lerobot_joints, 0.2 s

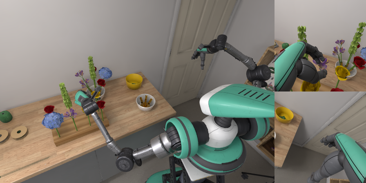R joints 123 37 -74 98 -93 103 -120, 437 -97 487, 0 0 -100, 100 0 0, 96, tips 15 -12 123, 21 106 124, 4 106 125, -13 107 122, -28 104 102. L joints 5 51 49 99 55 -71 37, 446 622 332, 67 -27 -69, -58 -78 -25, 22, tips 15 -28 124, 23 -65 125, 7 -65 125, -10 -40 66, -21 -39 60. Torso joints 361. Base. Camera -343 557 1091, 69 -23 -69, -27 -96 5
{"right_j1.pos": 123.2, "right_j2.pos": 37.2, "right_j3.pos": -74.2, "right_j4.pos": 97.8, "right_j5.pos": -92.5, "right_j6.pos": 103.0, "right_j7.pos": -120.3, "right_grip.pos": 100, "right_thumb_x.pos": 15.0, "right_thumb_y.pos": -12.0, "right_thumb_z.pos": 123.1, "right_index_x.pos": 21.1, "right_index_y.pos": 105.7, "right_index_z.pos": 124.2, "right_middle_x.pos": 4.0, "right_middle_y.pos": 106.3, "right_middle_z.pos": 125.3, "right_ring_x.pos": -12.5, "right_ring_y.pos": 106.7, "right_ring_z.pos": 121.6, "right_little_x.pos": -28.1, "right_little_y.pos": 104.4, "right_little_z.pos": 102.2, "left_j1.pos": 5.1, "left_j2.pos": 51.2, "left_j3.pos": 49.3, "left_j4.pos": 99.2, "left_j5.pos": 55.2, "left_j6.pos": -70.9, "left_j7.pos": 37.3, "left_grip.pos": 23, "left_thumb_x.pos": 15.0, "left_thumb_y.pos": -28.4, "left_thumb_z.pos": 124.1, "left_index_x.pos": 23.3, "left_index_y.pos": -64.7, "left_index_z.pos": 125.3, "left_middle_x.pos": 6.7, "left_middle_y.pos": -65.5, "left_middle_z.pos": 124.9, "left_ring_x.pos": -9.7, "left_ring_y.pos": -40.1, "left_ring_z.pos": 65.9, "left_little_x.pos": -21.0, "left_little_y.pos": -38.9, "left_little_z.pos": 59.7, "t1.pos": 360.5, "forward.pos": 0.0, "left.pos": 0.0, "turn_left.pos": 0.0}

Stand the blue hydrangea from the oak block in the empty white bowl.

{"right_j1.pos": 123.2, "right_j2.pos": 37.5, "right_j3.pos": -74.2, "right_j4.pos": 98.0, "right_j5.pos": -92.5, "right_j6.pos": 102.9, "right_j7.pos": -120.4, "right_grip.pos": 100, "right_thumb_x.pos": 14.9, "right_thumb_y.pos": -12.0, "right_thumb_z.pos": 123.1, "right_index_x.pos": 21.1, "right_index_y.pos": 105.6, "right_index_z.pos": 124.2, "right_middle_x.pos": 3.9, "right_middle_y.pos": 106.3, "right_middle_z.pos": 125.3, "right_ring_x.pos": -12.6, "right_ring_y.pos": 106.7, "right_ring_z.pos": 121.6, "right_little_x.pos": -28.2, "right_little_y.pos": 104.3, "right_little_z.pos": 102.2, "left_j1.pos": 5.1, "left_j2.pos": 51.2, "left_j3.pos": 49.3, "left_j4.pos": 99.5, "left_j5.pos": 55.1, "left_j6.pos": -71.0, "left_j7.pos": 37.5, "left_grip.pos": 23, "left_thumb_x.pos": 15.4, "left_thumb_y.pos": -28.9, "left_thumb_z.pos": 123.8, "left_index_x.pos": 23.3, "left_index_y.pos": -64.7, "left_index_z.pos": 125.2, "left_middle_x.pos": 6.6, "left_middle_y.pos": -65.5, "left_middle_z.pos": 124.9, "left_ring_x.pos": -9.8, "left_ring_y.pos": -40.2, "left_ring_z.pos": 65.4, "left_little_x.pos": -20.8, "left_little_y.pos": -38.8, "left_little_z.pos": 59.8, "t1.pos": 360.5, "forward.pos": -14.5, "left.pos": 36.3, "turn_left.pos": 4.3}
